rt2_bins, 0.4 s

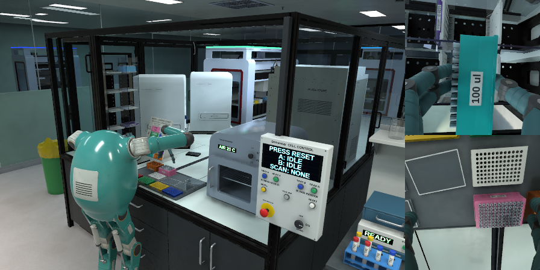R 463 -166 158, 2 1 -100, 34 94 1, 126, tips 0 -80 142, 12 79 144, -12 79 144. L 493 190 266, 68 73 -10, -4 -10 -99, 46, tips 0 31 145, 12 -31 146, -12 -32 146. Base. Camera -1442 -1201 938, 90 35 -26, 37 -93 1

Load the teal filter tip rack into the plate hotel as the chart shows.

0 128 128 128 128 128 128 0 128 128 128 128 128 128 128 128 128 136 149 129 128 128 140 193 128 128 128 128 128 128 128 128 128 128 128 128
